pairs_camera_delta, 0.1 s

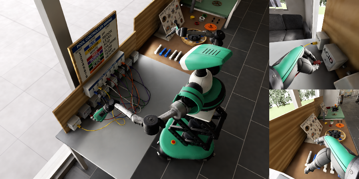R 311 -501 1759, -60 14 79, 52 -68 52, 96, tips 15 -12 123, 21 106 124, 4 106 125, -13 107 122, -28 104 102. L -308 197 1479, -55 22 81, 49 -69 52, 2, tips 17 -35 125, 16 -59 126, 7 -45 64, -10 -43 57, -22 -41 52. Base. Camera 1353, 0 -61 -79

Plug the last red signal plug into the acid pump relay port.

R: position x=+0 y=+0 z=+0 thumb thumb_x=+0 thumb_y=+0 thumb_z=+0 index index_x=+0 index_y=+0 index_z=+0 middle middle_x=+0 middle_y=+0 middle_z=+0 ring ring_x=+0 ring_y=+0 ring_z=+0 little little_x=+0 little_y=+0 little_z=+0 | L: position x=-4 y=-3 z=-4 rotation rx=-0.4 ry=+0.9 rz=+1.1 grip=-2 thumb thumb_x=+0 thumb_y=-8 thumb_z=-2 index index_x=+1 index_y=+8 index_z=-2 middle middle_x=+0 middle_y=+0 middle_z=+0 ring ring_x=+0 ring_y=+0 ring_z=+0 little little_x=+0 little_y=+0 little_z=+0 | base forward=+0 left=+0 turn_left=+0.0
